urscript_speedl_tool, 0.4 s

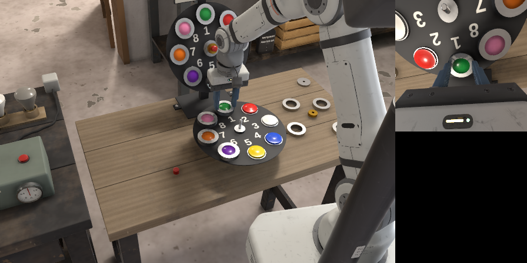R 101 750 928, 0 100 1, -96 0 -27, 45. Camera 847, 2 68 73, 100 -2 0

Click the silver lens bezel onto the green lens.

speedl(in_tool([-0.012, -0.057, -0.056, 0.00, 0.01, -0.02]), a=5)
rq_move(152)
